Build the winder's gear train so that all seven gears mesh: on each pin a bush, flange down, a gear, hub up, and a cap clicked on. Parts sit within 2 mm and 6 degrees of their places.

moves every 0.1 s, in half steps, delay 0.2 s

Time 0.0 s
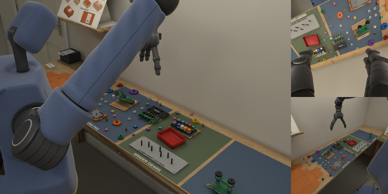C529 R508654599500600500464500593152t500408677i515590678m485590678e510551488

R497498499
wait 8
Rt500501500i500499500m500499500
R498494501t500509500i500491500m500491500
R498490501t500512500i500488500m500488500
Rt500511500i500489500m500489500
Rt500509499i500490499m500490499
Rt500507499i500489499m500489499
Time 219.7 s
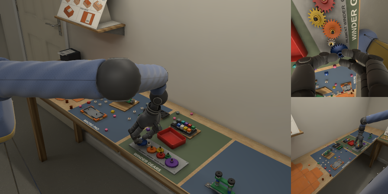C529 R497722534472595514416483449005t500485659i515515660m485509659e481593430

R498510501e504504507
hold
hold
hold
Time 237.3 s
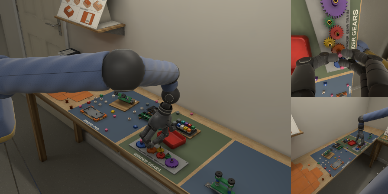C529 R509720524472596498423477441003t500485658i515513660m485508659e483590439

R498504501
hold
Rt500501500i500496499
Ri500497499
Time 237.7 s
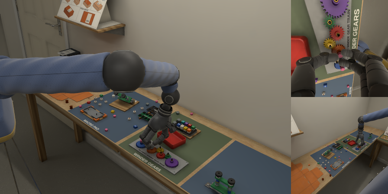C529 R509722524472596498423477441002t500486658i515513659m485508659e484591439

hold
Ri500498499
Rt500501500i500499500
Rt500499500i500501500m500501500
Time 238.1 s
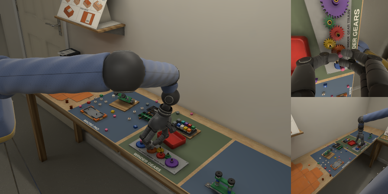C529 R509722524472596498423477441002t500486658i515513660m485508659e484591439

Rt500498500i500502500m500503500
Rt500496500i500504500m500504500
Rt500495500i500505500m500505500
Rt500497500
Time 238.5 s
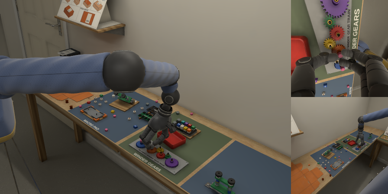C529 R509722524472596498423477441006t500484658i515515660m485510659e484591439

Rt500499500i500501500m500505501
Rm500505501
hold
hold
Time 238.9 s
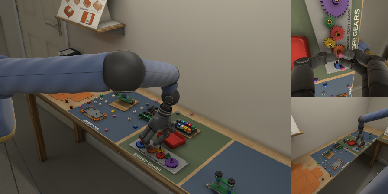C529 R509722524472596498423477441013t500481658i515518660m485515660e484591439

hold
R498492501t500498500i500502500m500502500
R498476501m500502500
R491458504e495476498
R466454521501500493500
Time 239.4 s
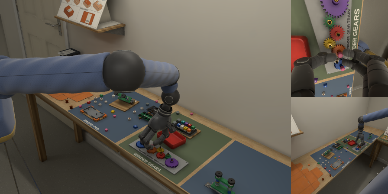C529 R509721524472596498423477441015t500480658i515518660m485518660e483590439

R440462541500502487500
R414476561500504482500
R400484572501504484500
R393492576500502487500e510494538
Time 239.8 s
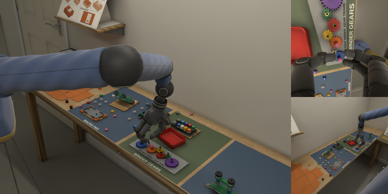C529 R498713531481598499420484442018t500479658i515519660m485519660e482585438

R391498577500502487500e513492554
R392504579502502486500e516496568
R391508577503504487500e518504576
R395514572502504490500e518510589
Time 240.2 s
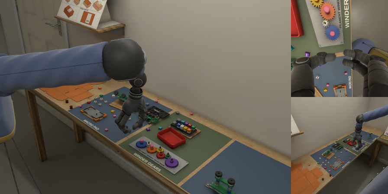C529 R479712546490600499418491443018t500479658i515519660m485519660e485583449

R401522570502502490500e517514597
R416530560501502493500e515518589
R434538546500502496500
R462540526502502499500
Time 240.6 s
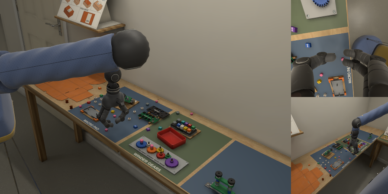C529 R456718562499600500416499445018t500479658i515519660m485519660e488585470

R484538508
R497522499
R497506499500500500500
R496498502
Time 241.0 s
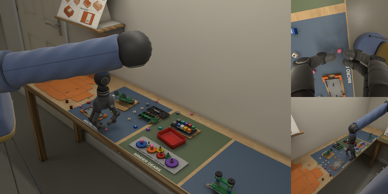C529 R452725565500600500416500446018t500479658i515519660m485519660e490591477

hold
hold
hold
hold
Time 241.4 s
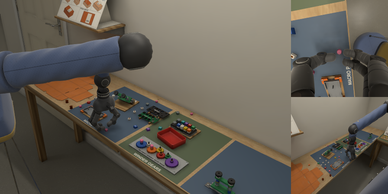C529 R451725565500600500416500446018t500479658i515519660m485519660e490591477

hold
hold
R498506501t500502500i500499500m500499500
R498516501t500503499
R498518501t500506500i500495500m500495500
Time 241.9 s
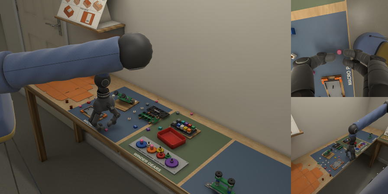C529 R452726565500600500416500446018t500479658i515519660m485519660e490591477

R498514501m500495500
R498508501i500495500m500495500
Rt500503500i500495500m500495500
Rt500498500i500501500m500495500
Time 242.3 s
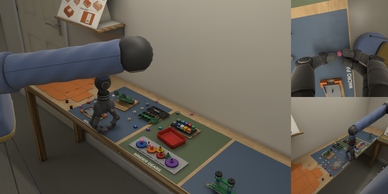C529 R452729565500600500416500446008t500485658i515515660m485515660e490594478

Ri500501500m500495500
Rm500495500
Rt500502499i500497499m500500499
hold
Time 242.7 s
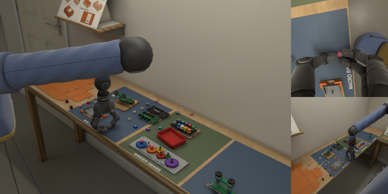C529 R452730565500600500416500446007t500483658i515515660m485509660e490594478

R498496501
R498486501t500502500
R496478502
R496482502
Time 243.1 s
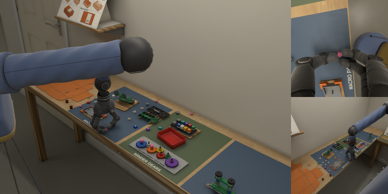C529 R452729565500600500416500446005t500484658i515514660m485510659e490593478

hold
hold
hold
R506482495
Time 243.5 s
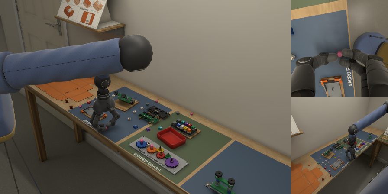C529 R452727565500600500416500446005t500485658i515514660m485510659e490592477

R516466487e494472470
R535458471500502500500
R554462455
R573468441
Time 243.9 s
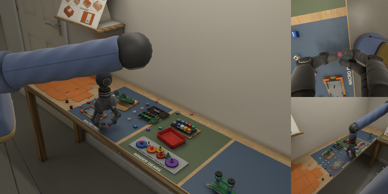C529 R456722562500600500416500446005t500485658i515514660m485510659e489587472

R588472434e484488401
R595476430e480488402
R594478428499502498500e479494408
R593482427e478500415
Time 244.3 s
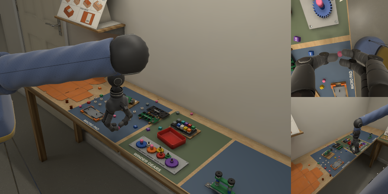C529 R476716547499600500415500447005t500485658i515514660m485510659e485584451

R593486427499502498500e479504426
R596490428e479506432
R595494426e480508438
R592498429499502498500e483510448
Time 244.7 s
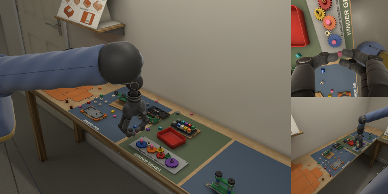C529 R494713533500600501415500448005t500485658i515514660m485510659e480584434

R587500432e487512460
R576506442e490512471
R560512454499502498500
R537522471
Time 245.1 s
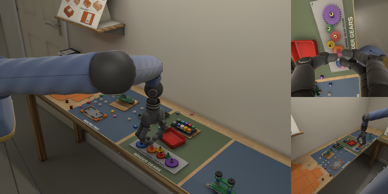C529 R513714519499600501414500448005t500485658i515514660m485510659e477586425

R516526487
R504518498
hold
R496496502
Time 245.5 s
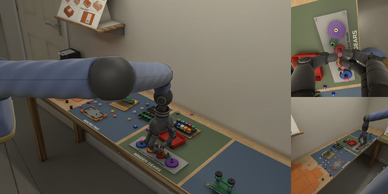C529 R519719514500600500414500449005t500485658i515514660m485510659e477589424

hold
hold
hold
hold
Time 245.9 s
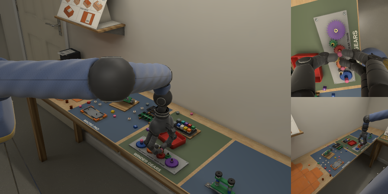C529 R518719514500600500414500449005t500485658i515514660m485510659e477589424

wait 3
R497498504
R497502504
R498504501
R498504501
R498504501
R496504502
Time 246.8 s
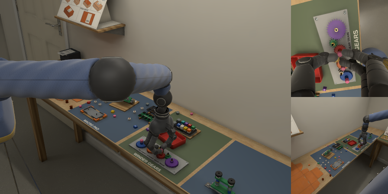C529 R519720515500600500414500449005t500485658i515514660m485510659e478590424

R496504502
hold
hold
hold
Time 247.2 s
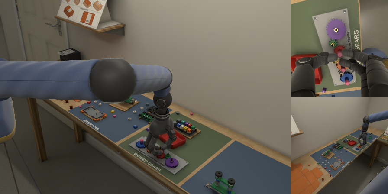C529 R518722515500600500414500449005t500485658i515515660m485510659e478590424

R498498501i500499500
Rt500501500i500499500
Rt500498500i500502500m500502500
Rt500497500i500503500m500503500
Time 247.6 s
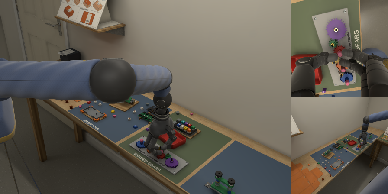C529 R519722515500600500414500449005t500485658i515515660m485510659e478590424

Rt500496500i500504500m500504500
hold
Ri500501500m500504500
Ri500499500m500504501
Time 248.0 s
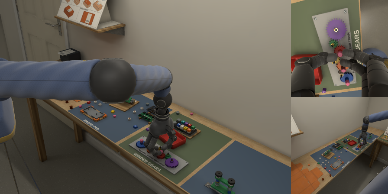C529 R519722515500600500414500449012t500481658i515518661m485513659e478590424

hold
hold
R499486503t500498500i500502499m500503500
R501468506500502500500
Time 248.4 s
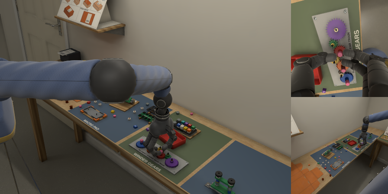C529 R519722515500600500414500449014t500481658i515518660m485517660e478590424

R513458522500508500500i500502500m500502500
R535460547501520497500e515486544
R552468577503532496500e526492570
R559470600504542496500e530496588
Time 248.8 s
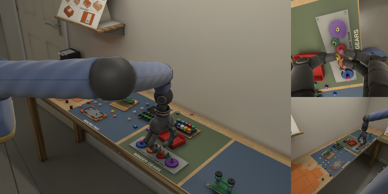C529 R521716518500600501412500453018t500479658i515520660m485519660e479587428

R558474612504548496500
R552478617504552496500
R546484620507554496500
R545488621509556496500
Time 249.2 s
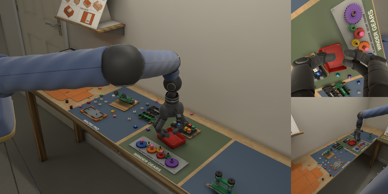C529 R534711539503600503402503483018t500479658i515520660m485519660e485587448

R545496621509556496500e521526604
R544502623509556496500
R546508623509554496500
R546514620510554497500
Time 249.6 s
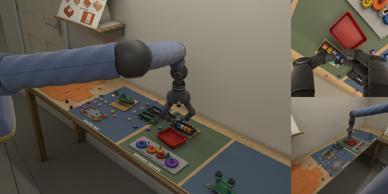C529 R544710564506600506403504523018t500479658i515520660m485519660e490592470

R553520615508552498500
R556526608506548499500
R555532593506540499500
R549534572505530497500
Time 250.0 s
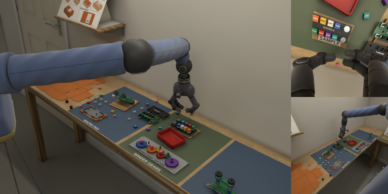C529 R555713590508599508419502559018t500479658i515520660m485519660e491602496

R535536543504520498500
R518540518e492534547
R505532502e496524520
R499514498
